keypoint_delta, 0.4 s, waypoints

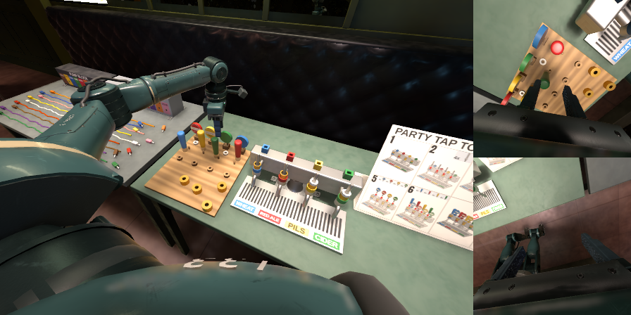R 460 203 -36, 0 100 0, 85 0 -52, 110. L -63 417 563, 0 100 -1, -7 -1 -100, 44. Base. Head 32 45. Camera 587, 0 71 71, 100 0 0

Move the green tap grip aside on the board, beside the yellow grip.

R500500500 L479530516491500502507499500 B500500500 E500500
